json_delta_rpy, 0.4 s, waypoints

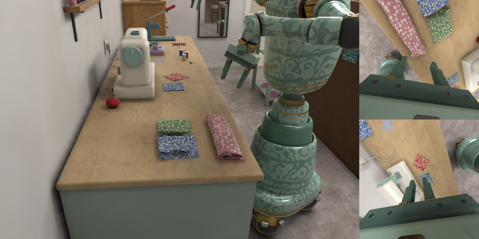R 465 -319 512, 26 -2 -97, -94 24 -26, 20. L 401 320 325, 30 -8 -95, 70 -65 28, 60. Base. Camera 664 1324 686, -6 -89 -46, -100 7 0

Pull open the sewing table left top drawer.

{"right": {"position": {"x": 0.1, "y": 0.0, "z": 0.1}, "rotation": {"roll": -0.1, "pitch": 0.0, "yaw": 0.0}}, "left": {"position": {"x": -85.8, "y": 41.4, "z": -100.2}, "rotation": {"roll": -12.1, "pitch": -13.6, "yaw": 23.6}}, "base": {"forward": 0.0, "left": -0.1, "turn_left": 0.0}}
